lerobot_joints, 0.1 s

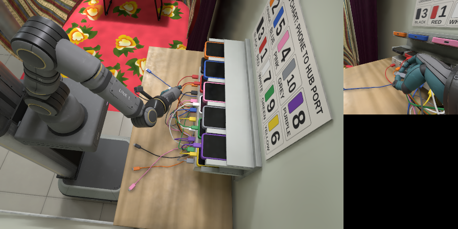R joints 6 17 -2 128 -88 -57 85, 438 136 150, -11 67 -73, 88 40 24, 3, tips 16 27 91, 15 48 92, 6 38 53. Torso joints 528. Base. Camera 459 -325 832, -1 46 -89, 99 10 4
{"j1.pos": 6.0, "j2.pos": 16.8, "j3.pos": -1.6, "j4.pos": 128.3, "j5.pos": -88.1, "j6.pos": -56.7, "j7.pos": 85.3, "grip.pos": 4, "thumb_x.pos": 16.0, "thumb_y.pos": 27.3, "thumb_z.pos": 90.8, "index_x.pos": 15.3, "index_y.pos": 48.1, "index_z.pos": 91.7, "middle_x.pos": 5.7, "middle_y.pos": 37.6, "middle_z.pos": 52.6, "t1.pos": 528.0, "forward.pos": 0.0, "left.pos": 0.0, "turn_left.pos": 0.0}

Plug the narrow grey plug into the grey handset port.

{"j1.pos": 3.7, "j2.pos": 18.7, "j3.pos": -1.7, "j4.pos": 125.6, "j5.pos": -103.9, "j6.pos": -59.3, "j7.pos": 86.5, "grip.pos": 0, "thumb_x.pos": 16.5, "thumb_y.pos": 34.0, "thumb_z.pos": 88.1, "index_x.pos": 16.3, "index_y.pos": 41.3, "index_z.pos": 88.3, "middle_x.pos": 5.7, "middle_y.pos": 37.1, "middle_z.pos": 53.2, "t1.pos": 528.0, "forward.pos": 0.0, "left.pos": 0.0, "turn_left.pos": 0.0}
